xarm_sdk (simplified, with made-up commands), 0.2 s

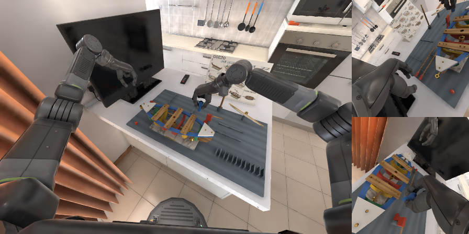R 509 -92 1102, 2 0 -100, 45 89 1, 9, tips 15 33 124, 24 56 125, 6 57 125, -10 42 59, -22 40 54. L 638 289 1134, 0 0 -100, -59 81 0, 25, tips 15 -27 124, 24 -66 125, 6 -67 125, -10 -41 66, -21 -39 60. Base. Head 3 47. Camera 74 5 1485, 68 3 -73, 5 -100 0
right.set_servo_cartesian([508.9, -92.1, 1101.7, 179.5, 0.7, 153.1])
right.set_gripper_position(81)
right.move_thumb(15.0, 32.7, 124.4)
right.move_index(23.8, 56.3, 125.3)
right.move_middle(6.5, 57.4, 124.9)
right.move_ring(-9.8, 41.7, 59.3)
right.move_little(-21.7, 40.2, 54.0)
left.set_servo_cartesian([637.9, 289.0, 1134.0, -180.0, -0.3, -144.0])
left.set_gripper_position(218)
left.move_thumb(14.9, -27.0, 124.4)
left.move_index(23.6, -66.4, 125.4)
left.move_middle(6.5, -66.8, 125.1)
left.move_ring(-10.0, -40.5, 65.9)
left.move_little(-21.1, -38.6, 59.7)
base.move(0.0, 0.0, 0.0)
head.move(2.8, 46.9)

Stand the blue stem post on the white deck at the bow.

right.set_servo_cartesian([456.0, -116.5, 1123.7, 179.9, 0.2, 153.2])
right.set_gripper_position(0)
right.move_thumb(15.2, 38.3, 123.0)
right.move_index(23.5, 53.9, 124.6)
right.move_middle(6.3, 54.4, 123.5)
right.move_ring(-9.9, 42.0, 59.4)
right.move_little(-21.3, 40.1, 54.5)
left.set_servo_cartesian([637.9, 288.6, 1134.1, -180.0, -0.2, -144.0])
left.set_gripper_position(217)
left.move_thumb(15.2, -27.4, 124.4)
left.move_index(23.6, -66.1, 125.4)
left.move_ring(-10.0, -40.6, 65.9)
left.move_little(-20.8, -38.6, 59.8)
head.move(2.8, 46.8)
